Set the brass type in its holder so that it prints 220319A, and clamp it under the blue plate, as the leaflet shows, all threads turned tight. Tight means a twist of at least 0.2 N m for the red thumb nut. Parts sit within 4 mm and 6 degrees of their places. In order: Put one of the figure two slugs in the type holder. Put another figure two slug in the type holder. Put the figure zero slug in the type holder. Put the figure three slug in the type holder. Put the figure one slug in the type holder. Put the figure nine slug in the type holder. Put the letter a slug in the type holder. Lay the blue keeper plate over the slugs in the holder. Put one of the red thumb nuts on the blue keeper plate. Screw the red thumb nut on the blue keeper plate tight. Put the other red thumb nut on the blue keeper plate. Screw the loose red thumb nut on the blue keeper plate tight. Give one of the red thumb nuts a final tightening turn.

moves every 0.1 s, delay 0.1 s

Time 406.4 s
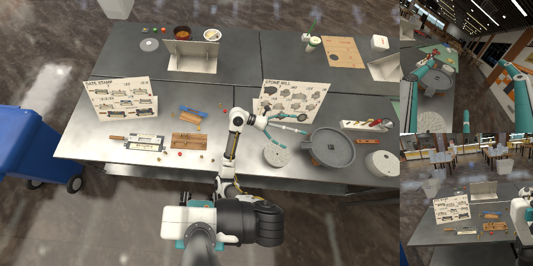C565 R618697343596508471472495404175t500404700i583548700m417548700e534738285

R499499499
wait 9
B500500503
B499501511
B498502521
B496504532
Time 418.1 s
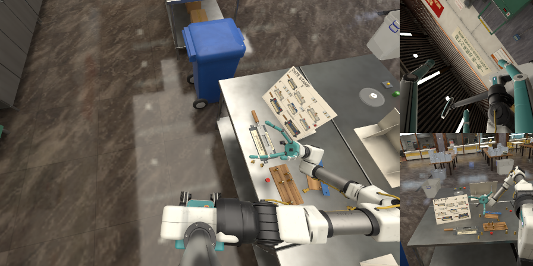C565 R569669315410457499488528405175t500404700i583548700m417548700e645642246

R476541477498478469500
R482548481498481464500e501515503
R490555486499484460500e501513504
R499561493499489456500e500513503
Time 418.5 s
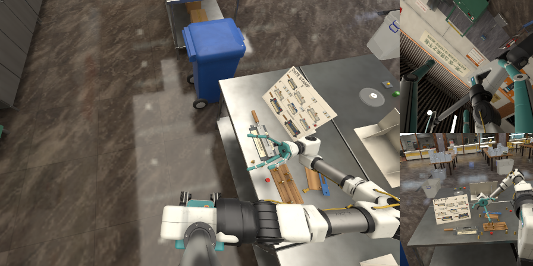C565 R560684305404488473524522405175t500404700i583548700m417548700e645647248

R510566502500494454500e501513502
R521568512502500452500e501514500
R533569523504506451500e500515498
R544567532505511451500e500516495
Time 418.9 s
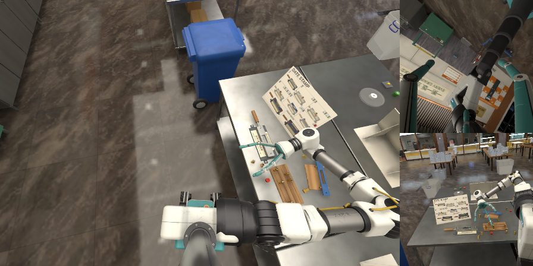C565 R562707304412531464540505408175t500404700i583548700m417548700e646652248

R555564537505516452500e500519494
R565559539505521454500e500521492
R574553540505525456500e500515490
R583545539507528458500e500512488
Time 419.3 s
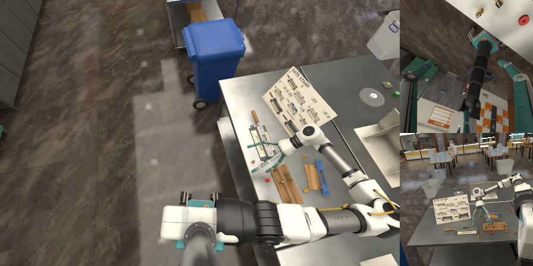C565 R579731315435572477525492404175t500404700i583548700m417548700e646658247

R589535538508530460500e499513486
R592525535509531463500e499513484
R593515531510531466500e499511484
R592507526511531469500e499509484
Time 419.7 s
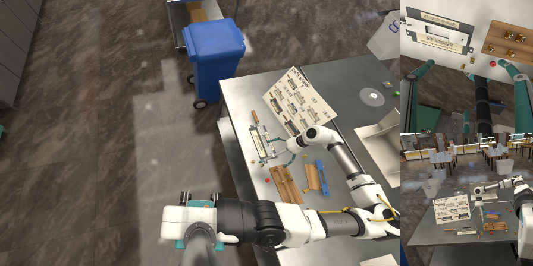C565 R608745328468595498491495401175t500404700i583548700m417548700e645661243

R588500521511529472500
R583495516511526475500
R575491511510523478500e499505488
R565489507509520481500e499503489
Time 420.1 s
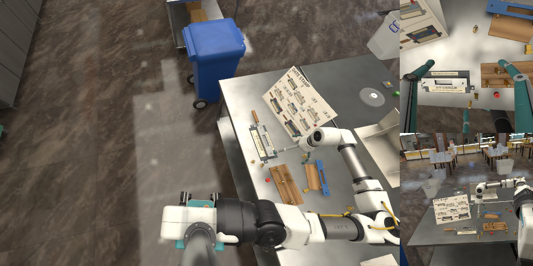C565 R635747337496599512464510407175t500404700i583548700m417548700e645663239

R554488504508517484500e499502491
R541489502507513488500e499501493
R528491500505509491500e499502495
R516494499
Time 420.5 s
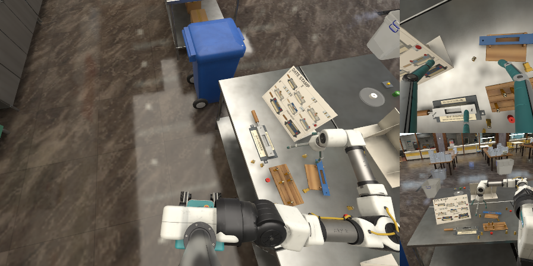C565 R659744340521596521447529420175t500404700i583548700m417548700e644665236

R507496499501503497500
hold
hold
hold
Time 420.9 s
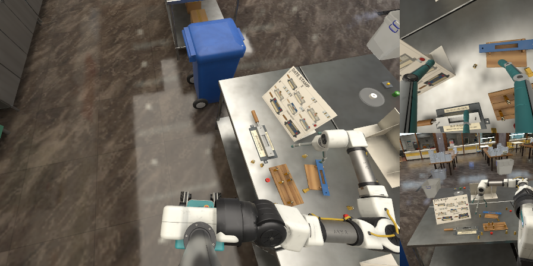C565 R664743340526594522445533423175t500404700i583548700m417548700e644665235

hold
R501502499502506501500t500505500i495497500m505497500
R504507499503513504500t500511500i490495500m510495500
R507512499505525507500t500512500i490494500m510494500
R509516499506534511500t500511500i491495500m509495500
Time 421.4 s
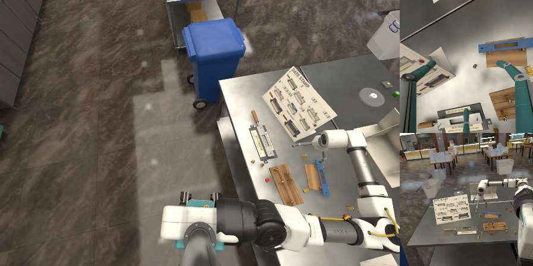C565 R664744340526594522443533425171t500407700i580546700m420546700e644665235

R510517499506542513500t500511500i491494500m510494500
R511517499505547515500t500511500i491494500m509494500
R511515499504550515500t500511500i490495500m509494500
R511515499503551515500t500511500i490495500m510495500
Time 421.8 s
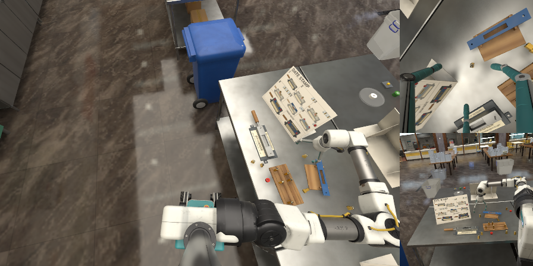C565 R667750340522596517413527458136t500426700i565537700m436537700e645662239

R510514499502551514500t500511500i490495500m510495500
R511514499501552513500t500511500i490494500m510495500
R510514500500552512500t500511500i490494500m510494500
R511514500500552511500t500511500i490494500m510494500e495472542
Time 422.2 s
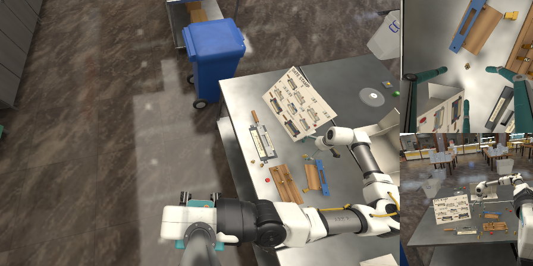C565 R670756339513599510401512512107t500441700i552530700m448530700e645655248

R511515500499552510500t500512500i490494500m510494500e493475545
R511515499498552509500t500512500i490494500m510494500e491480546
R511516499498550507500t500512500i490494500m510494500e490487544
R510517499498545506500t500512500i490494500m510494500e489492543
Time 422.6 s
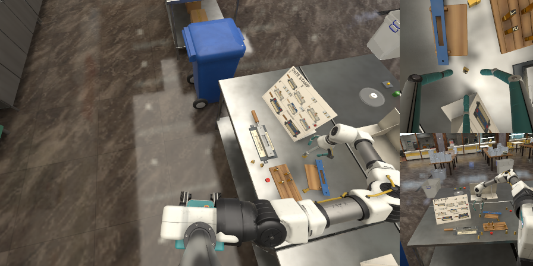C565 R673761339505600503422502563076t500456700i539523700m461523700e644646261

R507517499499535504500t500512500i489494500m511494500e491499534
R503514499499524502500t500513500i489494500m511494500e494506524
R500509499t500506500i490494500m510494500e497509513
Rt500505500i495497500m505497500e499508505
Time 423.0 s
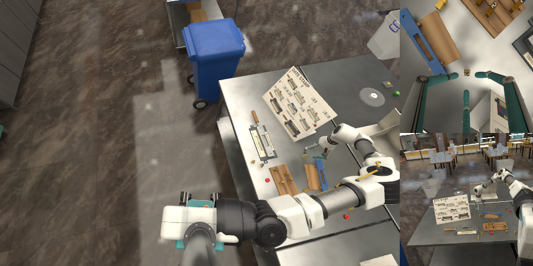C565 R676767339500600499455501589045t500473700i525515700m475515700e641643272

Rt500504499i496498499m504498499
R498498498t500502500i499499500m501499500
hold
hold
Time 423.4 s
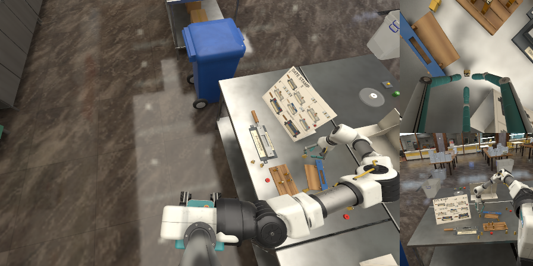C565 R676769339500600499459501591031t500479699i519511699m481511699e641645273

R497503498t500501500i499499500m501499500
R497509499501500500500i499500500m501500500e497506511
R496516500e493503521
R495520500e486494534
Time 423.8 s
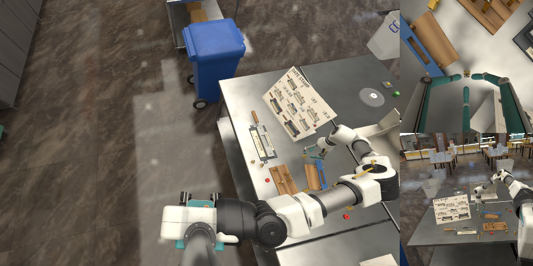C565 R676771339500600499459500591030t500479700i519511700m481511700e641645273

R493518500e480488546
R499512498501501499500e476485549
R503504497501501498500e481490537
hold
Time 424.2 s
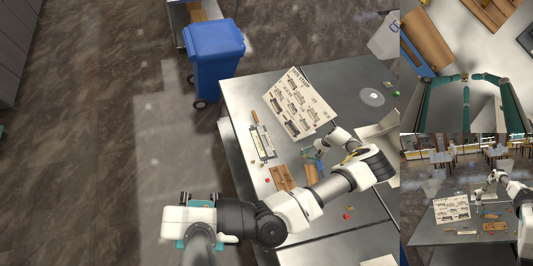C565 R674776339499600500459500591030t500479700i518511700m481511700e635640285

hold
Rt500503500i497498500m503498500
Rt500506500i495497500m505497500
R499498499
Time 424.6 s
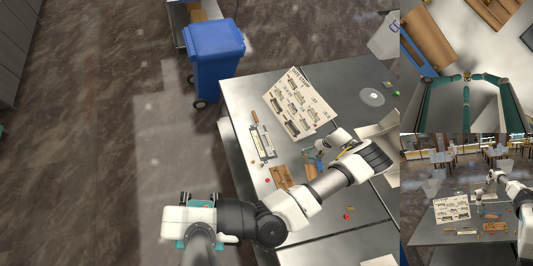C565 R676776339500600500460500592028t500480700i518511700m482511700e632637290

Rt500506500i495497500m505497500
Rt500506500i495497500m505497500
Rt500501500i499499500m505497500
Ri500499499m505497500
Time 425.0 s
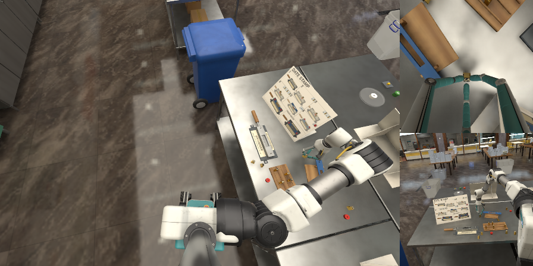C565 R676776339501600500460500592015t500487700i513509701m490506700e633638290

Rm505497500
Rm505497500
Rt500502499m501499499
Rt500506498i493496498m505497498
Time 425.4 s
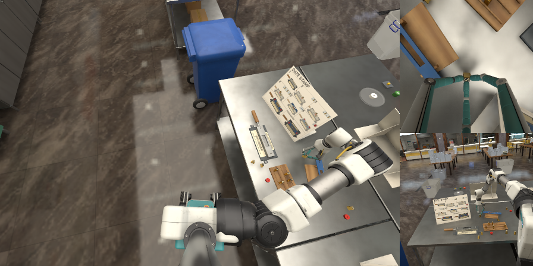C565 R676776339501600500460500592012t500485700i514509700m495503700e633638290

Rt500509497i489494496m508495496
Rt500506498i491494497m506496497
hold
Ri493494497
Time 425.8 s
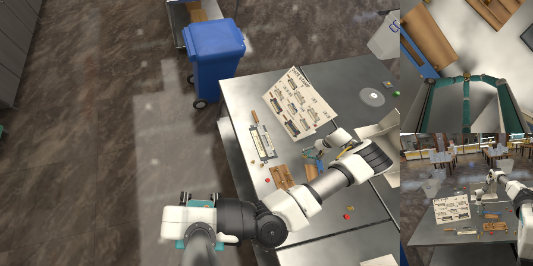C565 R676776339501600500460500592009t500487699i513509699m496502699e632638290

Rm505497498
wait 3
R498498499
R496498500
R495498500t500506498i492494497m506498498e503508497
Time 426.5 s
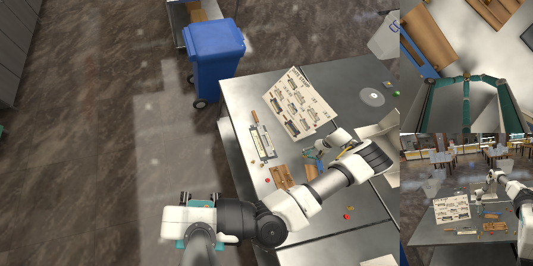C565 R676776339501600500460500592009t500487699i513508699m496502699e632638290

Rt500507498e503509499
Rm507497497
Ri491493496
hold
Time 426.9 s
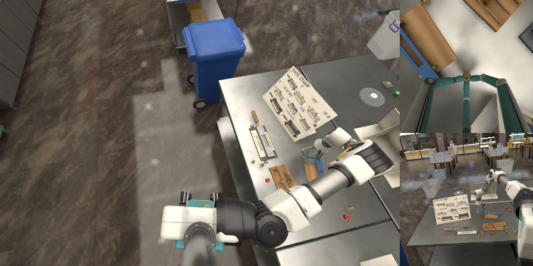C565 R675777339501600500460500592009t500487699i513509699m496503699e633638289

hold
R498487499t500507498
R496475498500498500500i490492496
R486458494500494499500m508496497
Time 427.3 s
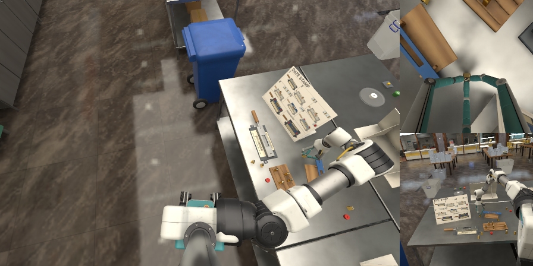C565 R675775339500600500460500592009t500487699i513508699m496503699e633637289

R471449489499488498500t500508498
R449455484499482497500
R431468483498477495500
R419482494497473494500
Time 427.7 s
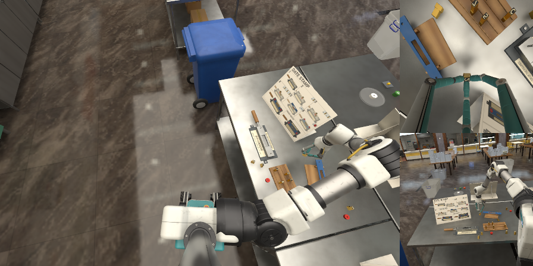C565 R666762337503600501448501586008t500488699i513508699m497502699e630623286

R414489508497470493500
R414493525496469493500e461481542
R415495535495468493500e464492542
R419495543495470494500e470502538
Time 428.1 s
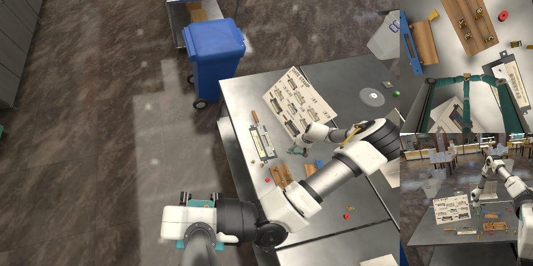C565 R641759340511599499424509565008t500488699i513508699m497502699e619609294

R423497545495472495500e475511535
R435507541496476496500e484522531
R448519533497481497500e492532528
R467525521498487498500e503536519
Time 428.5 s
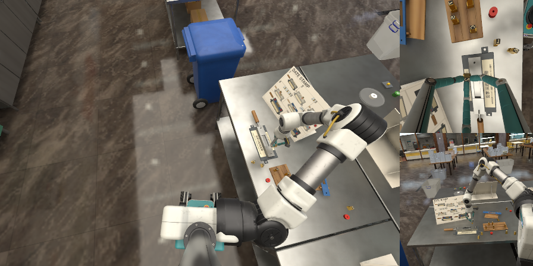C565 R619759353517598498409516539008t500488699i513508699m497502699e609609306

R482525510e510534510
R493517503e511524503
hold
hold
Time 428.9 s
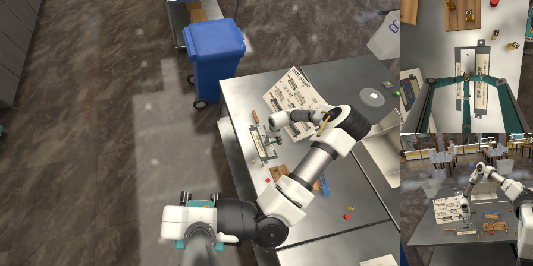C565 R614767357519598498407518531008t500488699i513508699m497502699e610619311

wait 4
R500498498
hold
R500498498
hold
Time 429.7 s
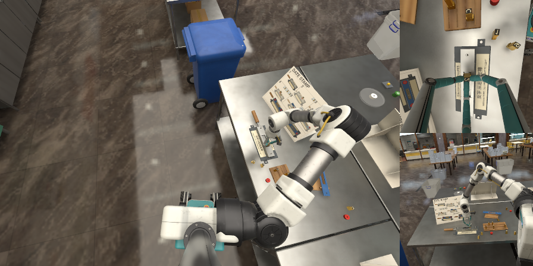C565 R614768357518598498407518531008t500488699i513508699m497502699e610620311

Rt500508497i489492495m507497497
hold
hold
hold
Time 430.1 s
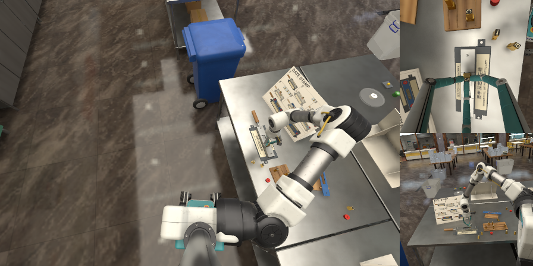C565 R614768357518598498407518531008t500488699i512509699m497503699e610620311

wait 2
R499500499501499500500
R499502499503498500500e506505497
R499503499e507505496
R499504499503498499500e506507498
R498503498501499500500e506507498
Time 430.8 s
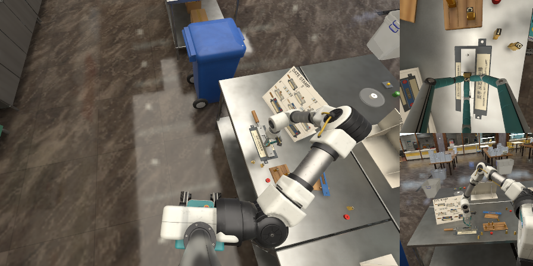C565 R614768357518598501406517530008t500488699i512509699m497503699e611620311

R497501498500499501500
R499500499499500505500
R503500500498500510500
R506501499498500513500
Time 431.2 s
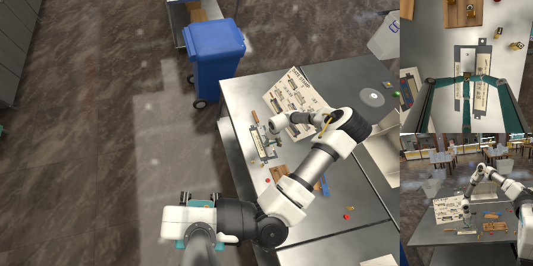C565 R614769357517598501406516529008t500488699i512509699m497503699e612621310

R508503498498500513500
R506503498499500510500
R503504498
R500505499500500503500
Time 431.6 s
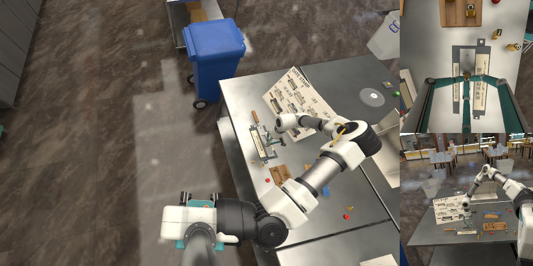C565 R615771357504600499404504529008t500488699i512509699m497503699e622628302

R499504499
R499502499
hold
hold
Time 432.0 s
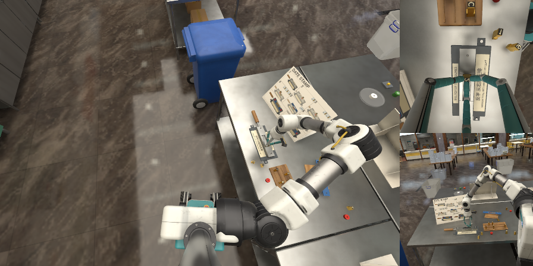C565 R615772357502600499404502529008t500488699i512509699m497503699e624630301

R499500499t500506498i492493497m505498498
Rt500502499i497498499m502499499
Rt500499500i501500500m499500500
Rt500499500i501501500m499501500
Rt500498500i502501500m498501500
Rt500498500i502501500m498501500
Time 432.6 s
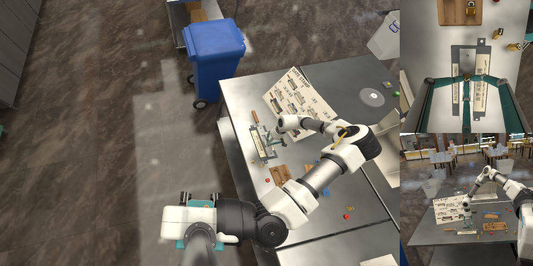C565 R615773357501600499404502529012t500486699i514510699m495504699e624631301

Rt500494500i505502500m494503500
Rm489506500
Ri503500500
Ri500499500
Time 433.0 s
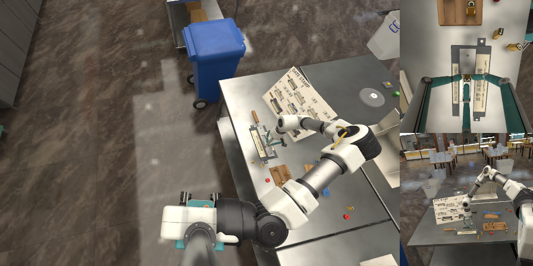C565 R615773357502600499404502529023t500481699i518512699m489507699e624631301

Ri499498500m497501500
Rm499500500
Rm499500501
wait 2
R499489498
R499478498
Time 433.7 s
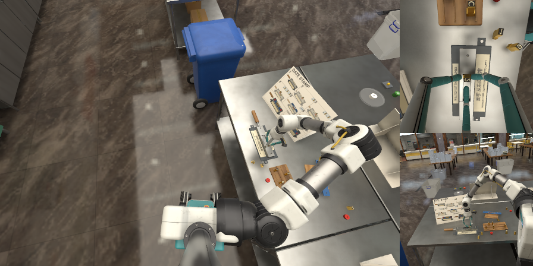C565 R615773357502600499404502529028t500480699i518510699m482510700e624631301

R498464499
R498456499
R498459499
R498467499
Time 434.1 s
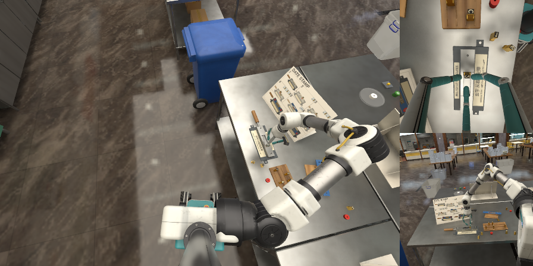C565 R615766357501600499404502529028t500480699i518510699m482510700e625625297

R499480498
hold
hold
hold
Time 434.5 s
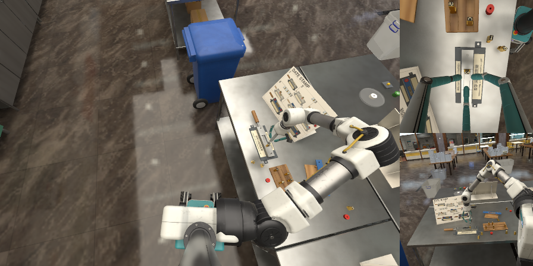C565 R615757357502600499404502529028t500480699i518510699m482510700e625620294

hold
B499504500
B494515500
B488531500
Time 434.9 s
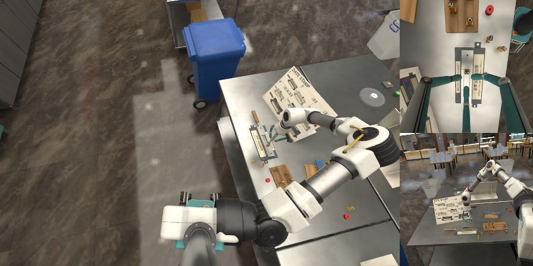C565 R614757357501600499404502529028t500480699i518510699m482510700e624620294

B484543500
B482549500
B483546499
B486536499
